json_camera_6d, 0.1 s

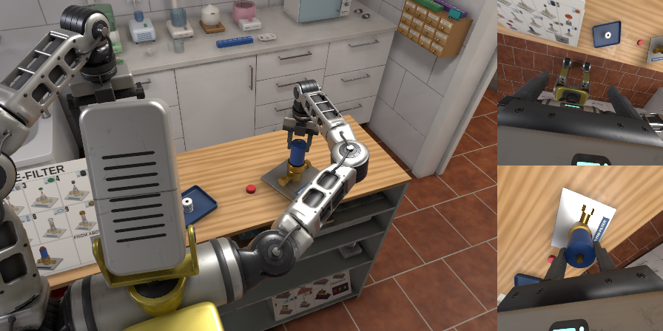R 163 -62 1207, -1 73 69, 97 17 -16, 48. L -277 -83 768, -1 73 69, 94 -23 26, 110. Base. Camera 931, 1 -73 -68
{"right": {"position": [0.163, -0.062, 1.207], "rotation": [0.239, -0.664, 0.709, 0.971, 0.174, -0.164], "gripper": 0.048}, "left": {"position": [-0.277, -0.083, 0.768], "rotation": [-0.348, -0.645, 0.680, 0.937, -0.233, 0.259], "gripper": 0.110}, "base": [0.000, 0.000, 0.000]}

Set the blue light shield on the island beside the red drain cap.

{"right": {"position": [0.164, -0.062, 1.206], "rotation": [0.239, -0.663, 0.709, 0.971, 0.172, -0.166], "gripper": 0.045}, "left": {"position": [-0.277, -0.083, 0.767], "rotation": [-0.348, -0.645, 0.680, 0.937, -0.233, 0.259], "gripper": 0.110}, "base": [0.000, 0.000, 0.000]}
